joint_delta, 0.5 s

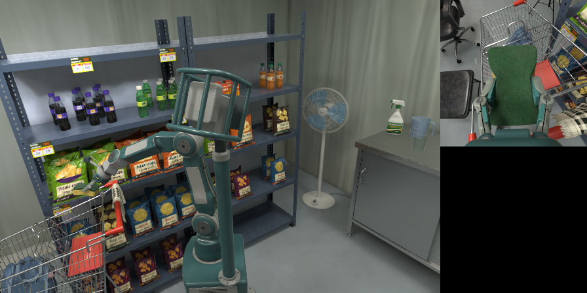R joints 17 2 111 53 27 121, 555 -89 1145, 79 13 -60, 8 -99 -11, 42. Base. Camera -83 1017 1782, 3 -92 -39, -100 0 -6

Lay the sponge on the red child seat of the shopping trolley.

R403650500632204439498 B500500500
